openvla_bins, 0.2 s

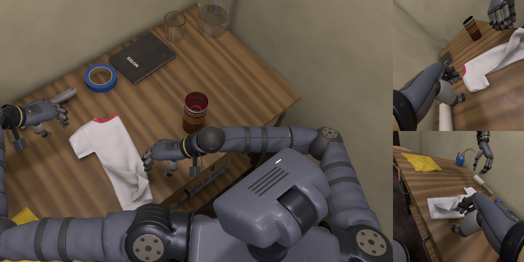R -115 122 1220, -28 63 73, -94 -32 -8, 36, tips 15 22 124, 21 72 125, 4 72 125, -13 72 122, -27 74 109. L -414 -7 1206, 4 41 91, -76 60 -23, 35, tips 15 -22 124, 21 -71 125, 4 -72 126, -12 -72 121, -27 -74 110. Camera 1200, 9 -51 -86

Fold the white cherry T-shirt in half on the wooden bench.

135 125 130 128 128 128 96 128 128 128 128 128 128 128 128 128 128 128 128 128 128 128 126 125 112 122 121 130 94 128 128 128 128 128 128 128 128 128 128 128 128 128 128 128
